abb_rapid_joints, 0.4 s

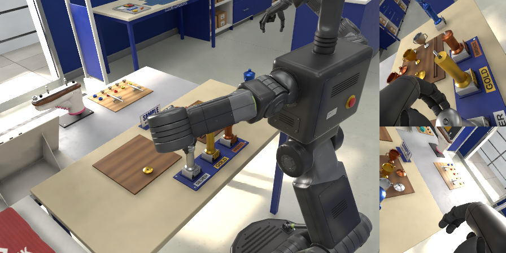R joints 74 57 -38 74 90 -92 -32, 519 -397 377, 1 0 -100, 71 71 0, 69, tips 15 5 124, 23 89 126, 7 88 126, -10 40 66, -21 39 60. L joints 16 98 -45 126 109 -32 -47, 284 317 148, 0 0 -100, -50 87 0, 34, tips 15 -22 124, 24 -71 125, 7 -70 125, -10 -42 56, -22 -42 51. Torso joints 390. Base. Camera -517 865 926, 67 -47 -58, -60 -80 -6
T_ROB_R: MoveAbsJ [73.9,57.2,-38.5,74.2,90.1,-91.9,-31.7], vmax, fine, tool0;
T_ROB_R: g_MoveTo 69.0;
T_ROB_R: Set_thumb [14.8,4.6,124.3];
T_ROB_R: Set_index [23.5,88.7,125.6];
T_ROB_R: Set_middle [6.6,88.5,125.5];
T_ROB_R: Set_ring [-9.7,40.5,65.6];
T_ROB_R: Set_little [-21.4,38.7,59.9];
T_ROB_L: MoveAbsJ [16.0,98.4,-44.8,126.3,108.6,-31.5,-46.6], vmax, fine, tool0;
T_ROB_L: g_MoveTo 34.4;
T_ROB_L: Set_thumb [15.1,-21.5,124.4];
T_ROB_L: Set_index [23.5,-71.5,125.3];
T_ROB_L: Set_middle [6.7,-70.2,125.5];
T_ROB_L: Set_ring [-10.4,-42.0,56.0];
T_ROB_L: Set_little [-22.1,-41.6,50.7];
Set_torso [389.7];
Set_base [0.0,0.0,0.0];

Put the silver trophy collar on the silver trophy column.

T_ROB_R: g_MoveTo 69.2;
T_ROB_R: Set_thumb [14.8,4.2,124.4];
T_ROB_R: Set_index [23.5,88.6,125.6];
T_ROB_R: Set_middle [6.6,88.3,125.5];
T_ROB_R: Set_ring [-9.7,40.5,65.5];
T_ROB_R: Set_little [-21.2,38.7,59.9];
T_ROB_L: MoveAbsJ [15.6,98.1,-45.2,126.1,108.1,-31.1,-46.8], vmax, fine, tool0;
T_ROB_L: g_MoveTo 19.8;
T_ROB_L: Set_thumb [15.9,-31.6,122.6];
T_ROB_L: Set_index [22.9,-65.8,124.3];
T_ROB_L: Set_middle [6.6,-65.4,124.2];
T_ROB_L: Set_ring [-10.6,-42.2,55.9];
T_ROB_L: Set_little [-21.7,-41.6,50.6];
Set_base [0.0,0.1,0.0];
